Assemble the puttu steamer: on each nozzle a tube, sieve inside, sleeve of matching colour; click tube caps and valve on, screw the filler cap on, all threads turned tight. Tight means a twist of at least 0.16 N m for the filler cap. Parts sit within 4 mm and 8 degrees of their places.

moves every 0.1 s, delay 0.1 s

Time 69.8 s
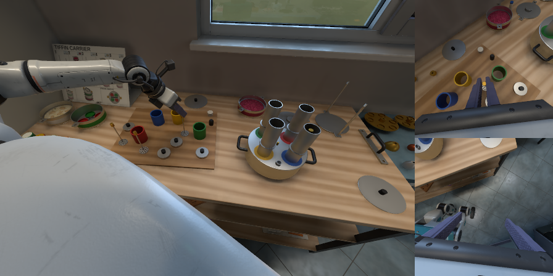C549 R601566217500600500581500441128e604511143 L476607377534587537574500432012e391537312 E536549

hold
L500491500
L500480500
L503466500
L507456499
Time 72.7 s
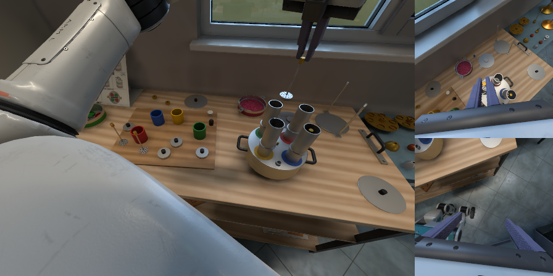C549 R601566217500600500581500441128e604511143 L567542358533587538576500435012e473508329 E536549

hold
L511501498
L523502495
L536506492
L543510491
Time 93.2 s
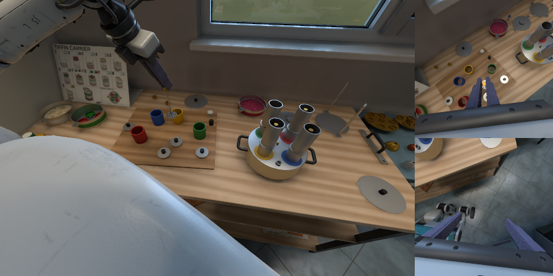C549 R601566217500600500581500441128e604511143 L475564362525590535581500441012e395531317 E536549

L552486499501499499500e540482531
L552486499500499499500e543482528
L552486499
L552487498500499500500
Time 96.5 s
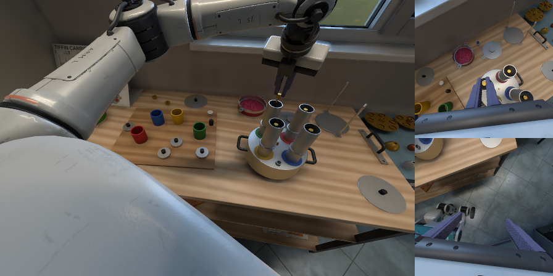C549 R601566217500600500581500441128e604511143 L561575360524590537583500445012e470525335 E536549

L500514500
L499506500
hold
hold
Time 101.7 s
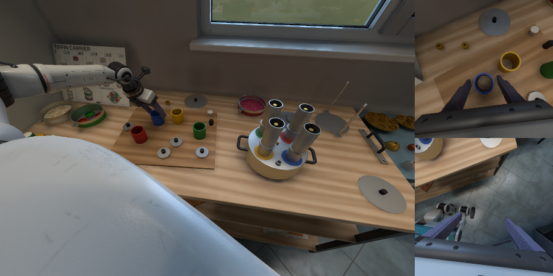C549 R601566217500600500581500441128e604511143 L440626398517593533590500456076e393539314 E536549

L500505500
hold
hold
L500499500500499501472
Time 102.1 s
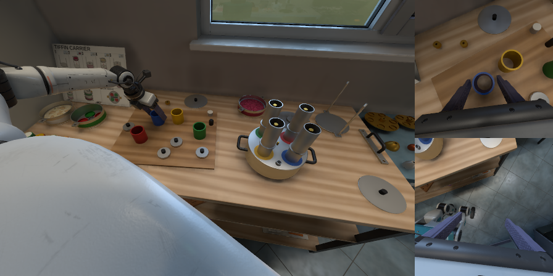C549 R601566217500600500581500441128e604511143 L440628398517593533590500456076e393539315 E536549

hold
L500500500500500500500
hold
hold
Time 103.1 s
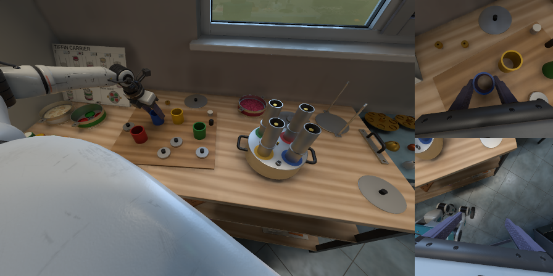C549 R601566217500600500581500441128e604511143 L440625398516593533590500456058e393539314 E536549

L512459494
L520457490500501500500
L529461486
L535466484500501500500
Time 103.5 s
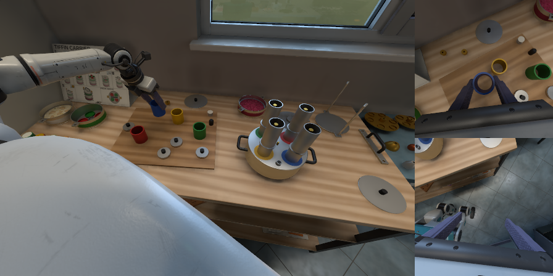C549 R601566217500600500581500441128e604511143 L447608394516593534590500456058e391537312 E536549

L539469482
L541473481500501500500
L542476480
L543478479499502499500
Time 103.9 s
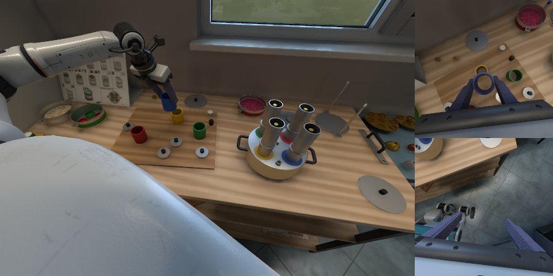C549 R601566217500600500581500441128e604511143 L466594385516593534589501455058e396536317 E536549

L544479479
Re500500500 L545481479500501500500e523495519
L545482479500501500500
L544483478
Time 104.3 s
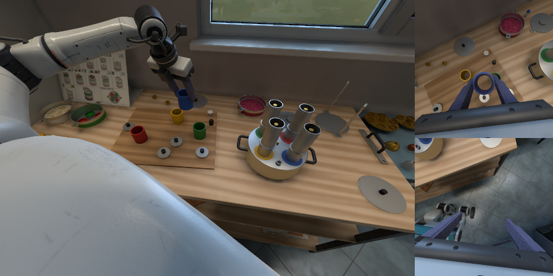C549 R601566217500600500580500441128e604511143 L486585375517593533588500453058e406534325 E536549

L544485478499502500500
L545485478500502500500
L546485478
L546486478500501500500e540489515
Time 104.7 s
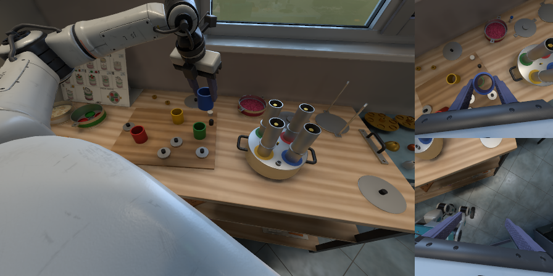C549 R601566217500600500581500441128e604511143 L506578365518593533587500451058e421532333 E536549

L546486478500502499500
L545487478
L545488478500501500500
L546488478500501500500
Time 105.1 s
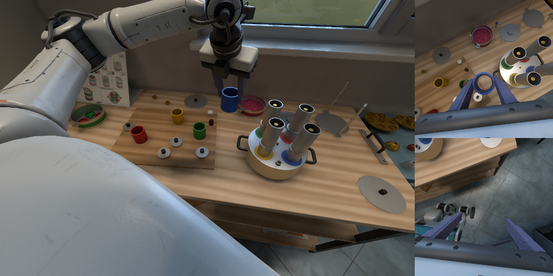C549 R601566217500600500581500441128e604511143 L526572355518593532586500450058e441528338 E536549

L547488477500502499500
L546488477
L545489478
L542490480500501500500
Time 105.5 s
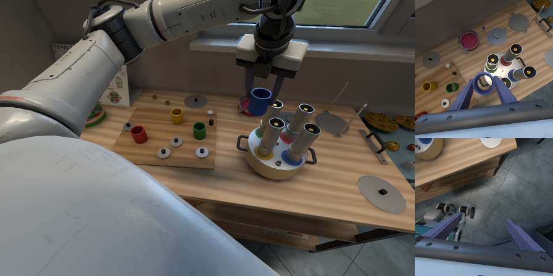C549 R601566217500600500581500441128e604511143 L546567345519593532586500448058e462524336 E536549

L536492483500502500500
L526494488e523492492
L516497493
L507498496
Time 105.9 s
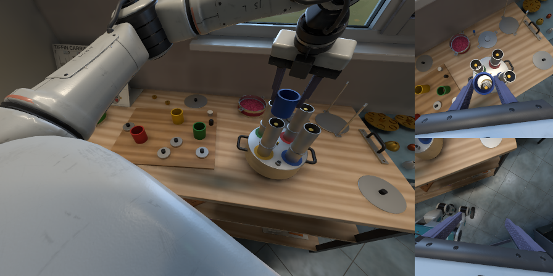C549 R601566217500600500581500441128e604511143 L558564340519593531585500447058e473521333 E536549

hold
hold
hold
hold
L506500497
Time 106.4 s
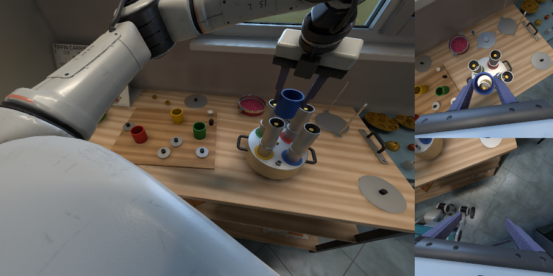C549 R601566217500600500580500441128e604511143 L559564339520593531585500447058e474520333 E536549

L515499493
L527499488501500500500
L535500484
L535504483
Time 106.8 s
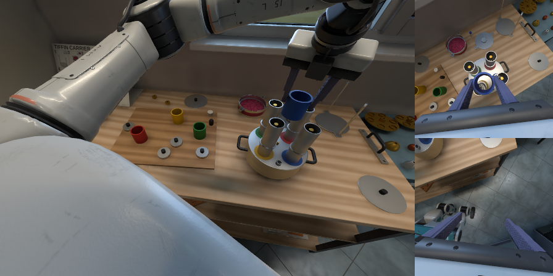C549 R601566217500600500581500441128e604511143 L567564335519593531585500447058e485519328 E536549

L529508486
L519512492
L510514496
L503514498
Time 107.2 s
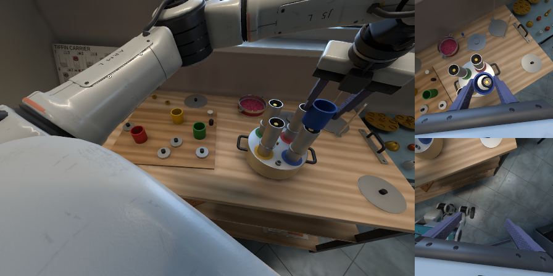C549 R601566217500600500581500441128e604511143 L578568330519593532585500447058e493521323 E536549

L500512499
L500511500
L500514500
L499524501
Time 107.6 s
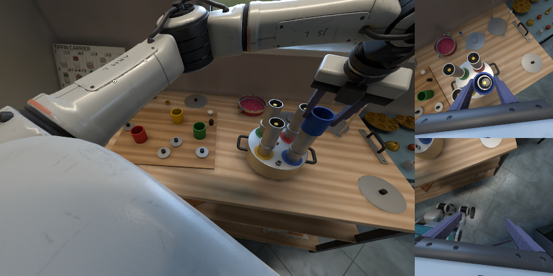C549 R601566217500600500581500441128e604511143 L579573330520593532585500447058e493523324 E536549

L499533501
L499538501
L499539501
L499537501
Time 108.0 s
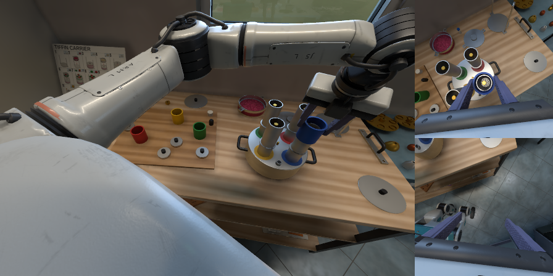C549 R601566217500600500581500441128e604511143 L579584330520593532585500447058e492530325 E536549

L499534501
L499527501
L499519501
L499512501
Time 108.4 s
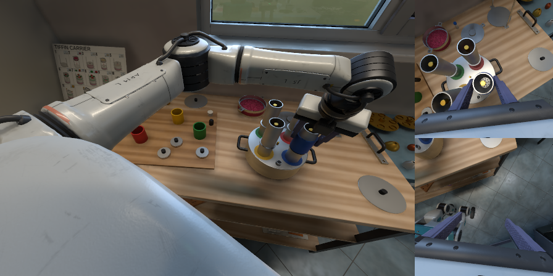C549 R601566217500600500581500441128e604511143 L579595330521592532585500447058e492534326 E536549

hold
hold
L499506501499500501510
L499502501
hold
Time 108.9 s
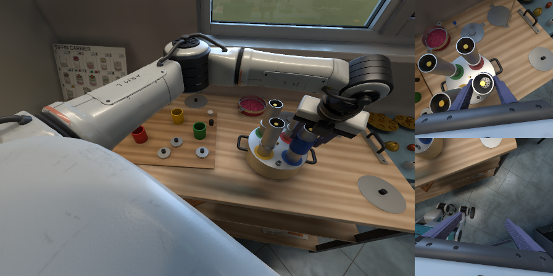C549 R601566217500600500581500441128e604511143 L579595330520593532585500447058e492534326 E536549

L499501501
hold
L500498500
L500490500
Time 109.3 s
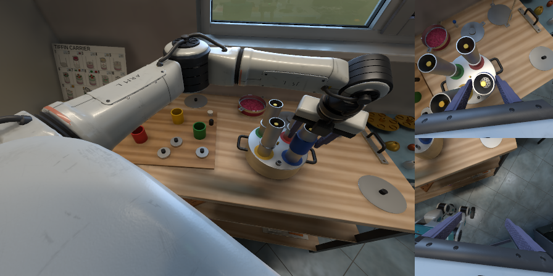C549 R601566217500600500581500441128e604511143 L579595330520593531585500447068e492534325 E536549

L500480500
L500468500
L499461500
L495465501
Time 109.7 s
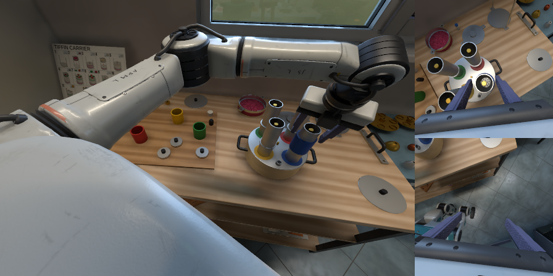C549 R601566217500600500580500441128e604511143 L579587330520593532585500447068e492530325 E536549

L488475503500500500508
L473484507501499500500
L458491511501498500500
L449495513500497500500
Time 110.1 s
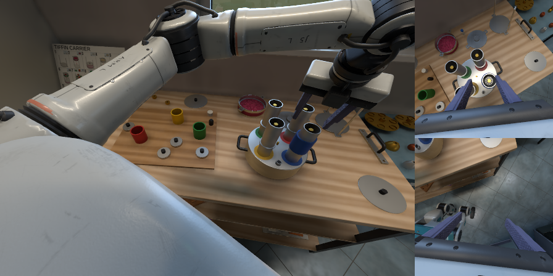C549 R601566217500600500581500441128e604511143 L570574332520592533585500448068e482524330 E536549

L446498514500497500500
L445501513501497500500
L445503513501497500500
L445503514500497500500
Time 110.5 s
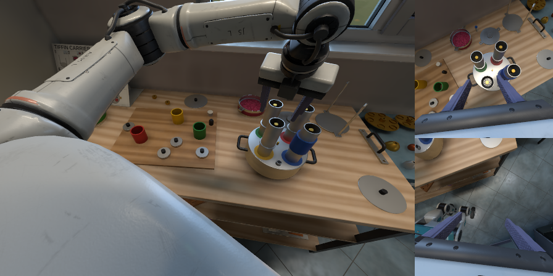C549 R601566217500600500581500441128e604511143 L546573338520592535587500451076e460525337 E536549

L445504514500497501500
L445505514500497501500
L446505513500497500500e444505494
L446504513500497500500e443504489
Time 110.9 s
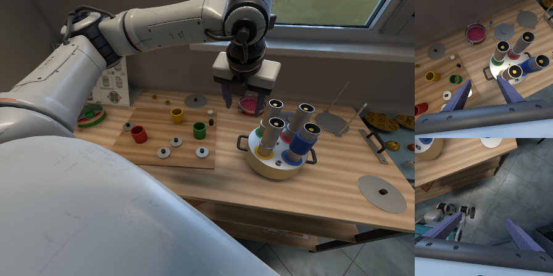C549 R601566217500600500581500441128e604511143 L522575344519591536589500455076e435528337 E536549

L446504514501497501500e445506485
L446505514501498501500e447508480
L446506513500498500500e448508474
L446507513500497500500e449507469
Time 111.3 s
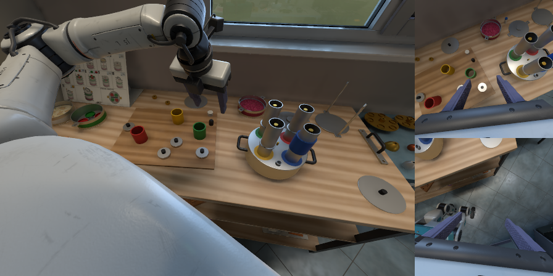C549 R601567217500600500581500441128e604512143 L498577350518591538591500458076e410532328 E536549

L447508513501497500500e452507465
L447508514501497500500
L446510514501497501500
L447512513501497501500
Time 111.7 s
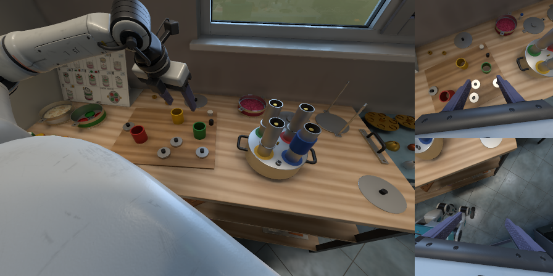C549 R601566217500600500581500441128e604511143 L475580356517590540593500462076e390534311 E536549

L447514513501497500500
L448515513501497500500
L449518513500497500500e479502460
L451523512500497500500e484503465
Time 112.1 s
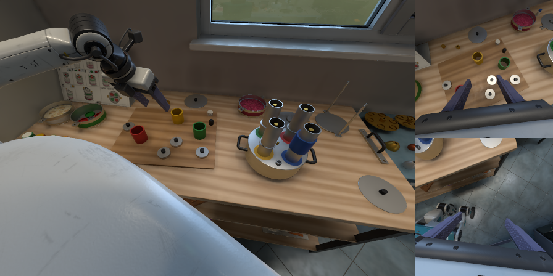C549 R601566217500600500581500441128e604511143 L452587362515590541594500466076e378535292 E536549

L453527512501498500500e488501469
L457532511501498500500e491499475
L463538509501498500500e495499483
L473541507e497499492
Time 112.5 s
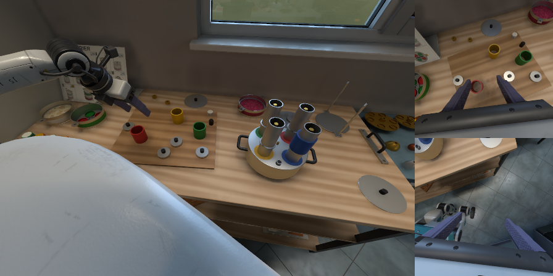C549 R601566217500600500580500441128e604511143 L432600368514589542595499469076e374535280 E536549

L483540504e499500500
L492530501e500500503
L498519500500499500500e501500505
L500509500e501500504
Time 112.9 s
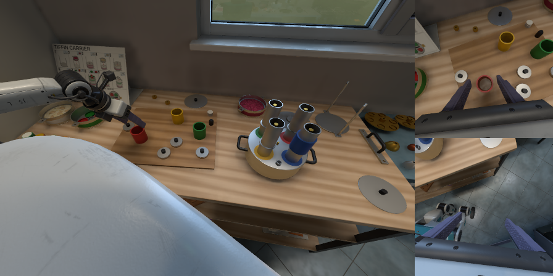C549 R601566217500600500581500441128e604511143 L425615369514589543595500469076e374535281 E536549

Le500501501
hold
hold
hold
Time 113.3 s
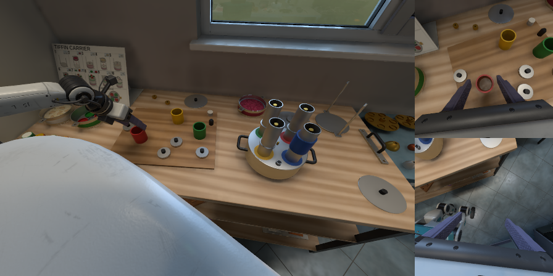C549 R601566217500600500581500441128e604511143 L425616369514589543595500470076e374536281 E536549

L501506500
L500514500
L500520500
L500522500
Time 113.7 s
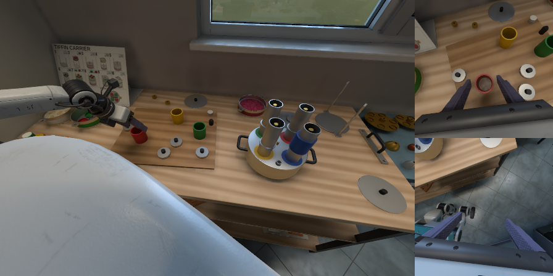C549 R601566217500600500581500441128e604511143 L425622369514589543595500470076e375535283 E536549

L500518500
L500511500
hold
L500501500
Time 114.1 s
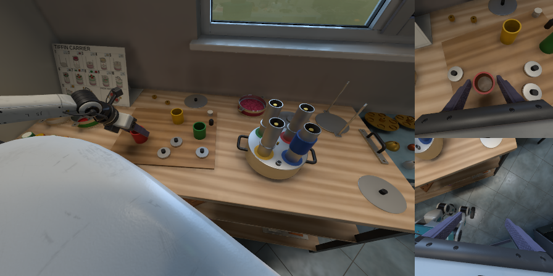C549 R601566217500600500581500441128e604511143 L425627369514589543595500470076e376535285 E536549

hold
L500500500500500501472
hold
hold
hold
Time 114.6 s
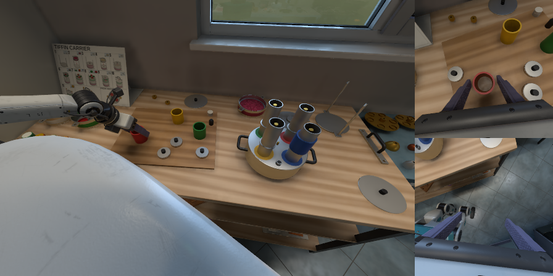C549 R601566217500600500581500441128e604511143 L425627369513589543595500470076e376535285 E536549

hold
hold
hold
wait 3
L500491500
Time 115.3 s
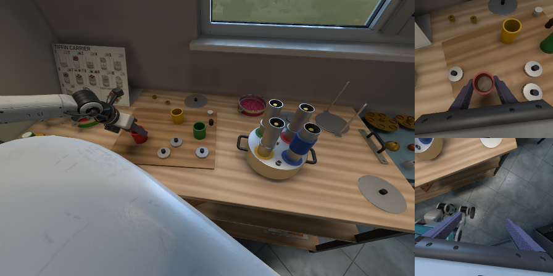C549 R601566217500600500581500441128e604511143 L425627369513589543595500470058e376535285 E536549

L501482500
L508473499
L517467498e499503496
L529466497500501500500
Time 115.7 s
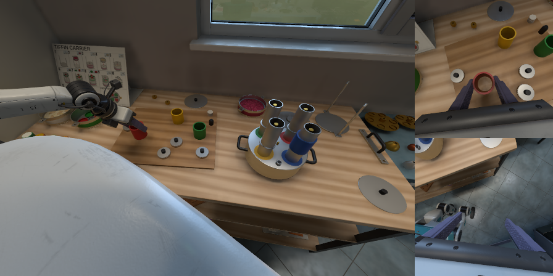C549 R601566217500600500581500441128e604511143 L429616369513589543595500470058e375535283 E536549

L539468497
L545472497500501500500
L548475497500502500500
L549476496
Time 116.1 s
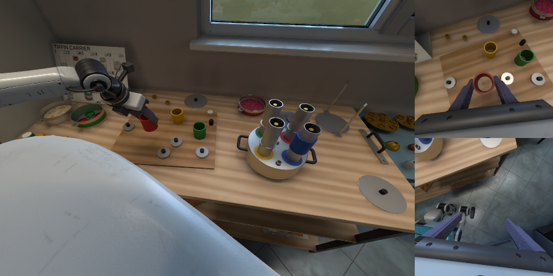C549 R601566217500600500581500441128e604511143 L448603367514589543595501468058e379536293 E536549

L549477496500502499500
L549479496
L549480495500502500500
L550481495
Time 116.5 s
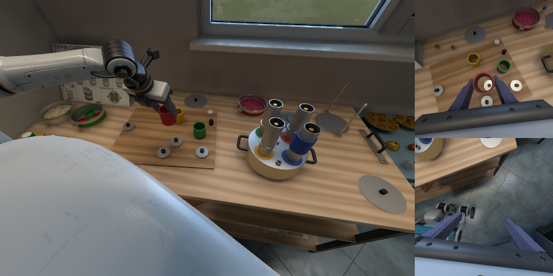C549 R601566217500600500581500441128e604511143 L467595365515589543594500466058e386536305 E536549

L551481496500501500500e536494537
L551481496500502499500e539490534
L551482496
L551483496500502500500
